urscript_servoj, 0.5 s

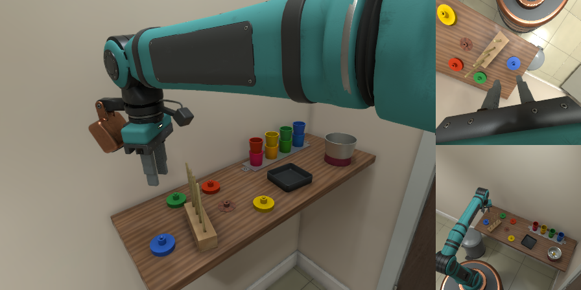R joints -3 -12 107 0 85 -32, 528 19 185, 0 -1 -100, -57 82 0, 33. Base. Camera 93 217 458, 69 -58 -42, -66 -75 -6
servoj([-0.0437, -0.2154, 1.8692, -0.0063, 1.4900, -0.5647])
rq_move(178)
set_base([0.000, 0.000, 0.0000])

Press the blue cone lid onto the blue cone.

servoj([-0.0873, -0.2000, 2.0689, -0.0013, 1.2697, -0.4791])
rq_move(185)
set_base([0.000, 0.000, 0.0001])
